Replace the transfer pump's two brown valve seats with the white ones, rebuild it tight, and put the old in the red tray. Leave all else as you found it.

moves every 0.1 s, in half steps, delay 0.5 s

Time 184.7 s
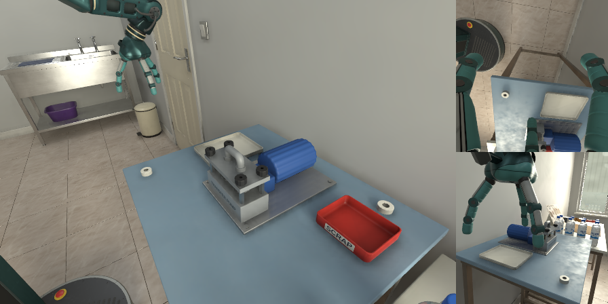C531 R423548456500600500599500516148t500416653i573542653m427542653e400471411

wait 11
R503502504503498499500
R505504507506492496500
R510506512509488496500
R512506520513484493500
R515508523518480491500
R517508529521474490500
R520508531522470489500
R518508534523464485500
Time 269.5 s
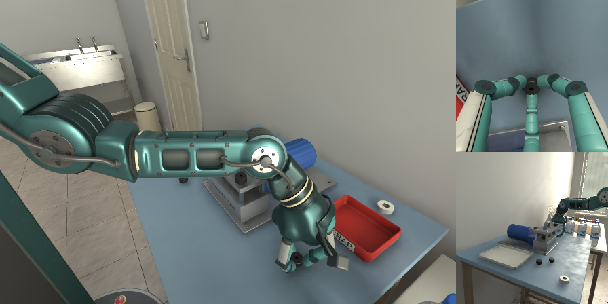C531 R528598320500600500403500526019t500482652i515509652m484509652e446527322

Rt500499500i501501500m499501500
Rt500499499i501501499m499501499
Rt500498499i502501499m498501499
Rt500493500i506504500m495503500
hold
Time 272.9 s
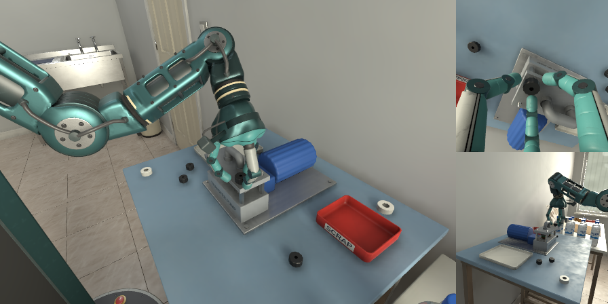C531 R503569348500600500457500590037t500473653i523513652m477513653e438531339

Rt500505500i496498500m505497500
Rt500505500i496498500m505497500
Rt500500499i496498500m500500499
Ri498499500m500500499
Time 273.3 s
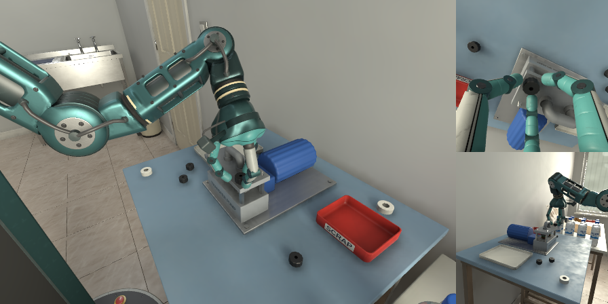C531 R503569348500600500456500590031t500477653i521512652m479512653e438531339

Rt500508497i493496497m509495496
Rt500514495i487493493m517490492
hold
Ri487493493m515491492
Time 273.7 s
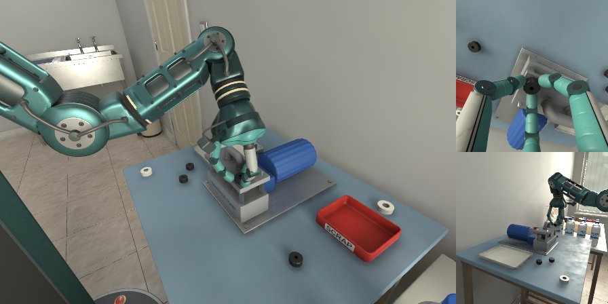C531 R503569348500600500456500590023t500481653i517510652m483510653e438531339

R498498499500478500500
R498498499500438500500
R498500499500408500500
R498500499500400500500t500513494i486492492m517490491
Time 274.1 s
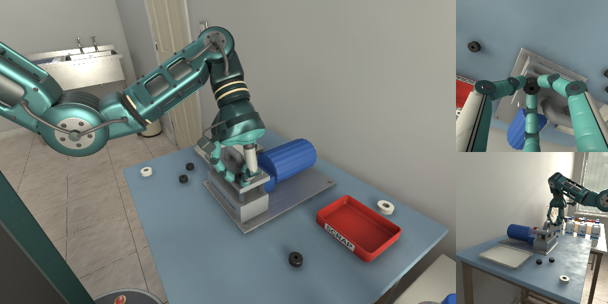C531 R503569348500600500456500590020t500482653i516509652m484509653e438531339

R498500499500400500500t500515493i484491491m518489490
R498500499500398500500t500516492i482490489m520488488
R498498499501420498500m520488488
R498494499501462498500
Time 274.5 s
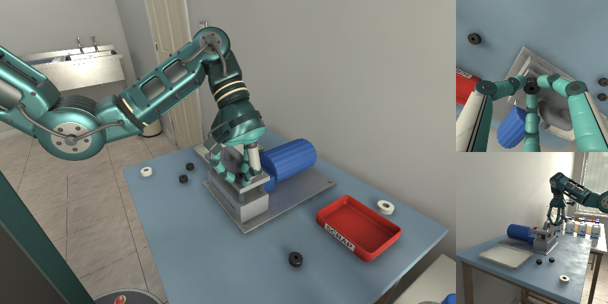C531 R503569348500600500438500579020t500482653i515509652m484509653e435533338

R498490499m520488488
R499488502t500514494i486492492m517489491
R499490502t500512495i487493493m515490492
R500496500i488493494m514491493
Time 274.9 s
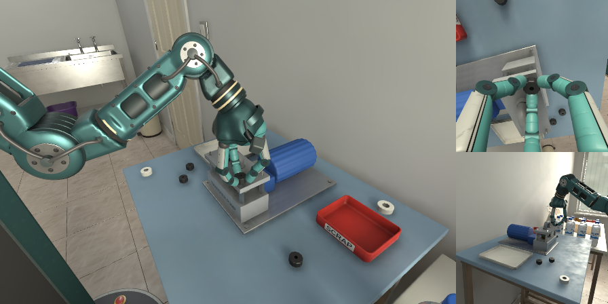C531 R503569348499600500401499514019t500482653i515509652m484509653e429538332

Rm514491493
Rm514491492
hold
R501490498i488493493m515490492
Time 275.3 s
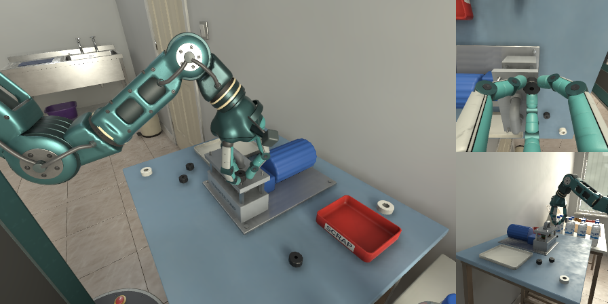C531 R503567348500600500400500497019t500482653i515509652m484509653e429538331

R503474495500502500500
R514482482500512500500m514490492
R529516461500526500500
R542544445500532500500
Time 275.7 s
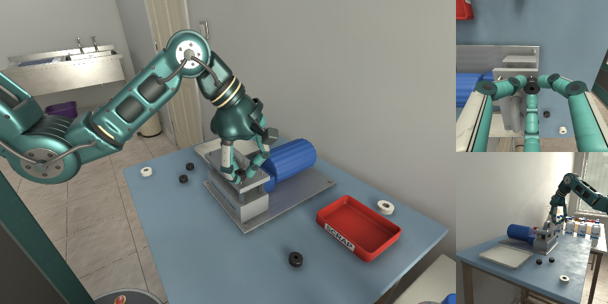C531 R503567348500600500400500497020t500482653i515509652m484509653e429538331

R543558441500534500500i487492493m515490492
R539570446500532500500t500514493i485491491m517489490
R532584456498528499500t500516492i483490490m519488489
R521590472499518497500i482490490m520487488
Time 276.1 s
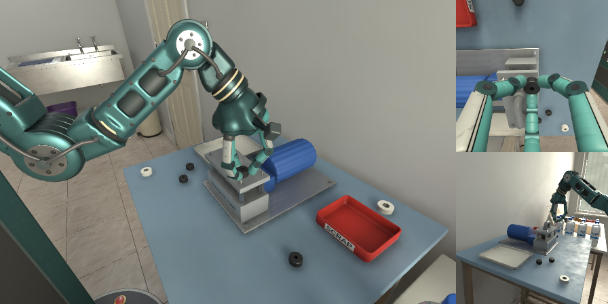C531 R505564345500600500400500504020t500482653i515509652m484509653e431537331

R508588488499508497500m520487488
R501574498m520487488
R499554502m519487488
R499532502m519487488
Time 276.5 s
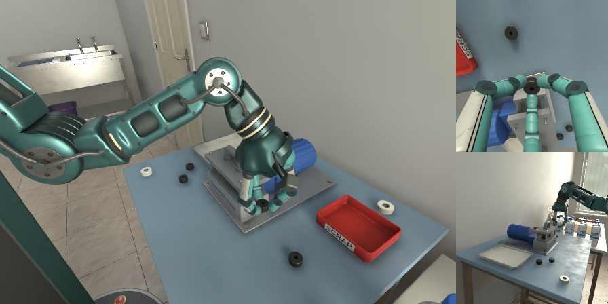C531 R514578333499600500404499528019t500482653i515509652m484509653e434536328

Rt500514494i485492492m517489491
Rt500511495i488493494m514490493
Rm514490493
Rt500512495m514490492
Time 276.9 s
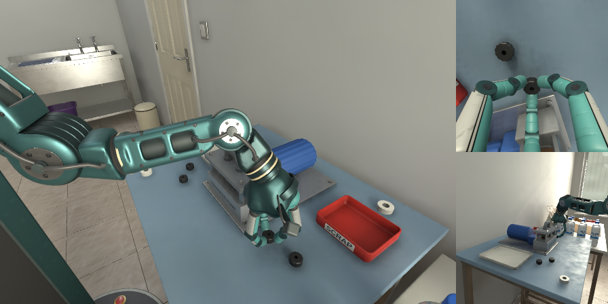C531 R516596330500600500406500534019t500482652i515509652m484509653e435535327

Rt500506497i494496497m507495496
Rt500501500i499500500m501500500
Rt500499500i501500500m499500500
Rt500498500i501501500m499501500
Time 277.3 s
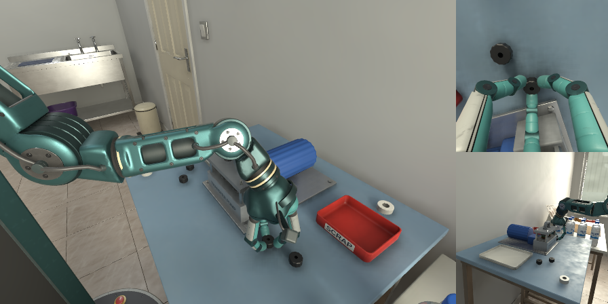C531 R516598330500600500406500534020t500482653i515509652m484509653e434535327

Rt500498499i502501499m498501499
Rt500498499i502501499m498501499
Rt500495500i505503500m495503500
Rm496502500
hold
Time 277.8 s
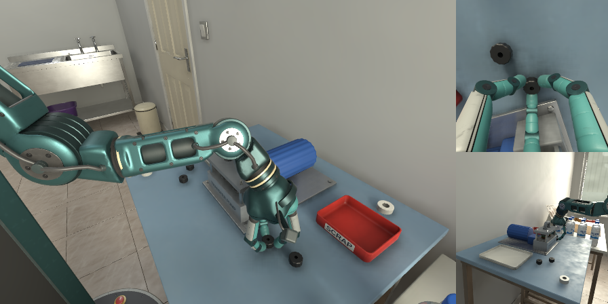C531 R516598331500600500406500534022t500481653i517510652m483510653e434536327

hold
R500494500
R500484500
R500472500
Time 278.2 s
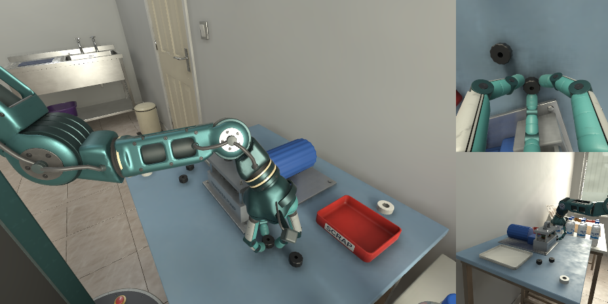C531 R516598331500600500406500534028t500478652i519511651m480511653e434536327

R500464500
R500470500
R500486500
hold
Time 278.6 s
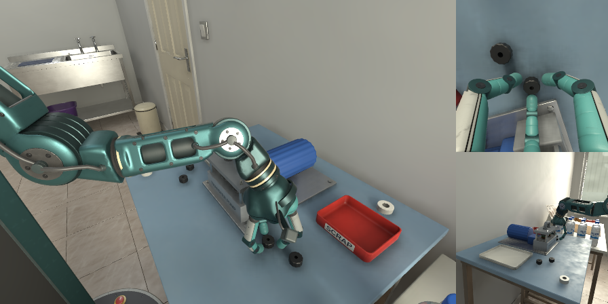C531 R516598331500600500406500534035t500474653i522513652m478513653e434536327

hold
R501482498t500498500i502501501m498501500
R500466500t500492500i507504501m493504500
R500456500t500487500i512507501m489507500
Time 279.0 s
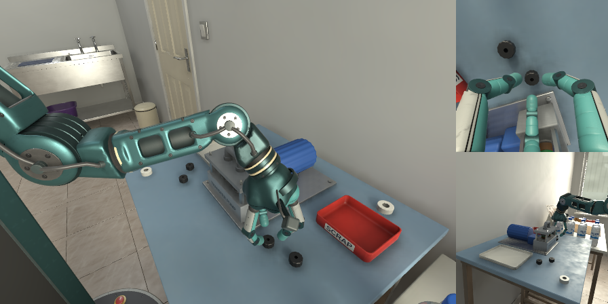C531 R516591331500600500406500534035t500474653i522513652m478513653e434536327

R500454500t500483500i515509500m485508500
R500452500t500482500i516509500m484509500
R500452500t500482499i516509499m484509499
R500452500t500482499i516509499m483510499
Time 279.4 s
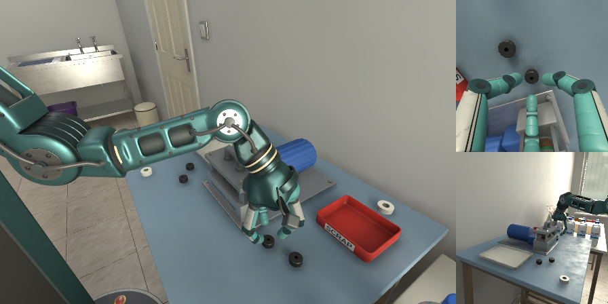C531 R516589330500600500406500534035t500474653i522513652m477513653e434536327

R500452500t500482500i517510500m483510500
R498454504t500482500i517510500m483510500
R498456508t500486500i513507500m488507500
R495460518502502501500t500492500
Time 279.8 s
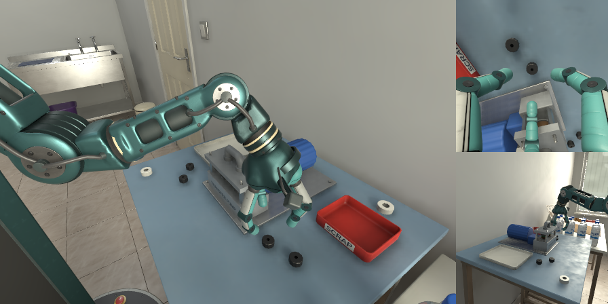C531 R516579330500600500406501534069t500456653i537521653m463521653e435535327

R492464529502504501500
R488474537499504502500
R488482541499506502500
R487486543500506500500
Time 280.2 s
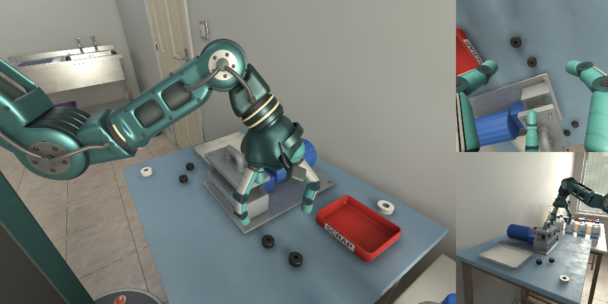C531 R516569331500600500406501534116t500433653i557533653m443533653e438533327

R486486545500506500500
R487488543500506500500
R489488544500504500500
R488488546500504500500
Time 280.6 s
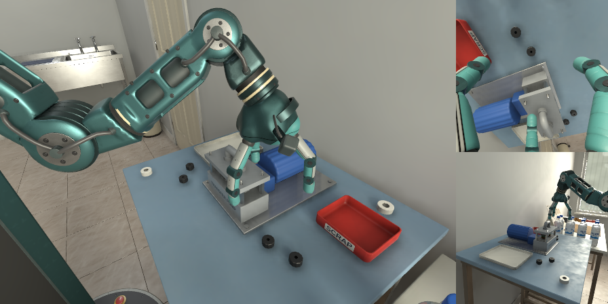C531 R514561337500600500407500536131t500425653i564537653m436537653e440532330

R486488545500506500500
R487488543500506500500
R487488543502504501500
R487488543501504503500
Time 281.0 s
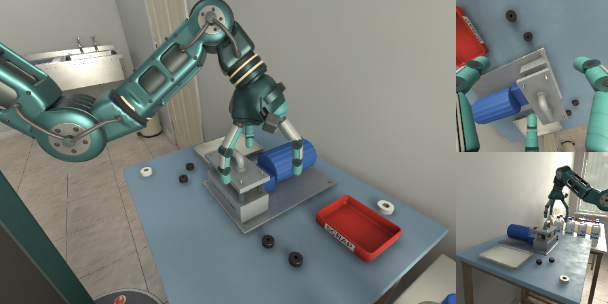C531 R511558346500600500409500541131t500425653i564537653m436537653e439531335

R487490543500506500500
R487498543500506500500
R489512539500504500500
R493528528
